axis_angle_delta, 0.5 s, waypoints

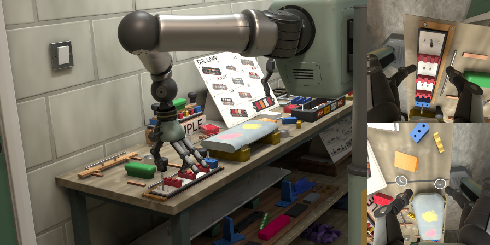R 409 -404 157, 1 1 -100, -100 -1 -1, 68, tips 0 -44 145, 23 102 129, 0 42 146, -23 103 129. L 396 289 71, -3 -1 -100, 100 5 -3, 62, tips 0 46 145, 23 -100 132, 0 -34 146, -23 -100 131. Base. Camera -563 1442 585, 60 -76 -25, -79 -60 -6

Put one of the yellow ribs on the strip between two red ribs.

right position: 0.1 0.0 0.0; gripper: 7.0; thumb: 0.0 0.0 0.0; index: 0.0 0.0 0.1; middle: 0.0 0.1 0.0; ring: 0.0 0.0 -0.1
left position: 2.1 -6.6 1.5; rotation: 0.13 0.09 0.99 20.0; gripper: 5.7; thumb: 0.0 -0.5 -0.1; index: 0.0 -0.3 -0.2; middle: 0.0 -0.2 0.0; ring: 0.0 -0.3 -0.2
